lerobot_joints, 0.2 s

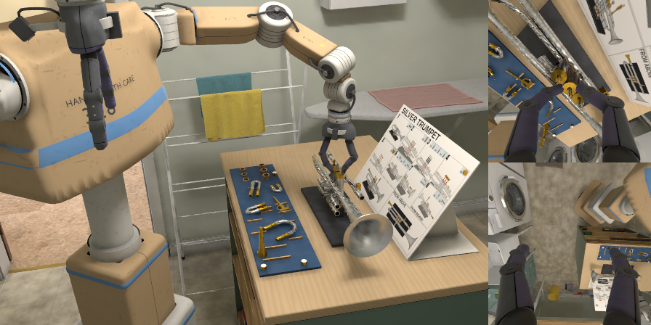R joints 163 27 -124 106 -84 60 28, 297 -258 569, 0 0 -100, -57 82 0, 126, tips 0 -74 146, 0 74 147. L joints 90 44 -124 62 -59 14 -70, 432 472 157, -1 1 -100, 100 -4 -1, 17, tips 0 17 145, 0 -16 146. Torso joints 718. Base. Camera 728 -716 784, -40 80 -44, 91 42 -6
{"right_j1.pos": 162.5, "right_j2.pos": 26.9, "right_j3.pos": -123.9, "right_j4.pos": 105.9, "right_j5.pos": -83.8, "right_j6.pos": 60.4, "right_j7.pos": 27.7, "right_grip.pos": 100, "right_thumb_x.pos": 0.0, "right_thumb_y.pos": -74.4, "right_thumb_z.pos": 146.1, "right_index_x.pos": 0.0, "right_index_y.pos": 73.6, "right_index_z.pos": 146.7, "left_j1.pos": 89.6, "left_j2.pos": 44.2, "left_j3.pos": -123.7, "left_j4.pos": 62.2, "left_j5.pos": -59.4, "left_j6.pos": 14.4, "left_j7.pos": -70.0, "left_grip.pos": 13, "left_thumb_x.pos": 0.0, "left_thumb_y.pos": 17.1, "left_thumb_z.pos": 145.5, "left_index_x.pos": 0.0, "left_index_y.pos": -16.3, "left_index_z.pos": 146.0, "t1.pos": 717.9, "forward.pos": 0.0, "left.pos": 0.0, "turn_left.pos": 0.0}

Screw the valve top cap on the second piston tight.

{"right_j1.pos": 162.5, "right_j2.pos": 26.9, "right_j3.pos": -123.9, "right_j4.pos": 105.9, "right_j5.pos": -83.8, "right_j6.pos": 60.4, "right_j7.pos": 27.6, "right_grip.pos": 100, "right_thumb_x.pos": 0.0, "right_thumb_y.pos": -74.4, "right_thumb_z.pos": 146.1, "right_index_x.pos": 0.0, "right_index_y.pos": 73.6, "right_index_z.pos": 146.8, "left_j1.pos": 89.5, "left_j2.pos": 44.3, "left_j3.pos": -123.6, "left_j4.pos": 62.3, "left_j5.pos": -59.4, "left_j6.pos": 14.3, "left_j7.pos": -69.7, "left_grip.pos": 2, "left_thumb_x.pos": 0.0, "left_thumb_y.pos": 9.1, "left_thumb_z.pos": 143.0, "left_index_x.pos": 0.0, "left_index_y.pos": -4.3, "left_index_z.pos": 141.9, "t1.pos": 717.9, "forward.pos": 0.1, "left.pos": -0.1, "turn_left.pos": 0.0}
